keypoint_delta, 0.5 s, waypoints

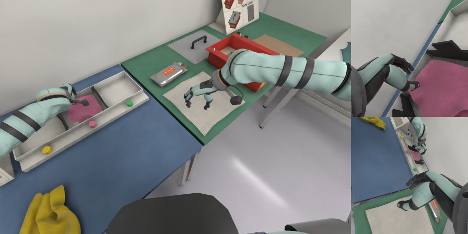R 83 427 348, 0 100 0, -97 0 24, 46, tips 13 10 105, 20 68 105, 5 68 106. L -440 510 452, -23 94 25, 34 32 -88, 31, tips 13 -18 105, 20 -61 105, 5 -61 105. Base. Camera 577, 1 82 57, 100 -1 0

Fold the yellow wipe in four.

R483506458504500498496500502t500500500i500500500m500500500 L540433449525502458548521477t500500500i500500500m500500500 B500500500
